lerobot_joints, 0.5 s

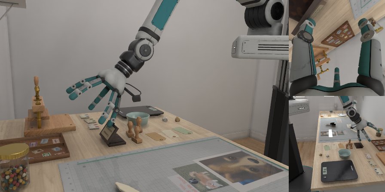R joints -41 55 96 -2 -14 1, 597 470 122, 51 45 -74, 55 49 68, 158, tips 0 -90 147, 86 -28 147, 53 73 147, -53 73 147, -85 -28 147. Torso joints 761. Camera 218 1074 294, 31 -93 -18, -95 -32 3
{"j1.pos": -41.0, "j2.pos": 55.4, "j3.pos": 95.8, "j4.pos": -1.6, "j5.pos": -14.0, "j6.pos": 1.2, "grip.pos": 100, "thumb_x.pos": 0.0, "thumb_y.pos": -89.8, "thumb_z.pos": 146.7, "index_x.pos": 85.5, "index_y.pos": -27.8, "index_z.pos": 146.6, "middle_x.pos": 52.8, "middle_y.pos": 72.8, "middle_z.pos": 146.7, "ring_x.pos": -52.8, "ring_y.pos": 72.8, "ring_z.pos": 146.7, "little_x.pos": -85.5, "little_y.pos": -27.9, "little_z.pos": 146.7, "t1.pos": 760.9}

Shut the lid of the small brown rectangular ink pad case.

{"j1.pos": -40.9, "j2.pos": 57.3, "j3.pos": 98.6, "j4.pos": -1.2, "j5.pos": -19.3, "j6.pos": 0.8, "grip.pos": 100, "thumb_x.pos": 0.0, "thumb_y.pos": -89.8, "thumb_z.pos": 146.7, "index_x.pos": 85.5, "index_y.pos": -27.9, "index_z.pos": 146.7, "middle_x.pos": 52.8, "middle_y.pos": 72.7, "middle_z.pos": 146.7, "ring_x.pos": -52.8, "ring_y.pos": 72.7, "ring_z.pos": 146.7, "little_x.pos": -85.5, "little_y.pos": -27.9, "little_z.pos": 146.7, "t1.pos": 760.9}
